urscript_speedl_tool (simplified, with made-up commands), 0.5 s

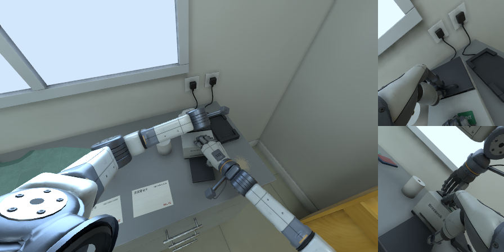R 55 560 352, -24 81 53, -47 -58 67, 92, tips 15 -7 124, 19 100 126, 3 100 126, -12 101 121, -28 101 104. L 21 522 465, 6 99 13, 33 10 -94, 0, tips 13 -42 123, 21 -52 126, 5 -53 125, -12 -48 119, -28 -49 109. Camera 641, 0 74 67, 100 0 0

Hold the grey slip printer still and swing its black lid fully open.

right: speedl(in_tool([0.015, -0.001, 0.011, 0.00, 0.00, 0.00]), a=5)
right: rq_move(18)
right: set_thumb([0.000, 0.000, 0.000])
right: set_index([0.002, 0.001, 0.000])
right: set_middle([0.000, 0.004, -0.001])
right: set_ring([0.000, 0.000, 0.000])
right: set_little([0.000, 0.000, 0.000])
left: speedl(in_tool([-0.003, -0.002, 0.000, 0.00, 0.00, 0.00]), a=5)
left: rq_move(255)
left: set_thumb([0.003, -0.001, -0.001])
left: set_index([0.000, 0.000, 0.000])
left: set_middle([0.000, 0.000, 0.000])
left: set_ring([0.000, -0.002, 0.003])
left: set_little([0.000, 0.000, 0.000])
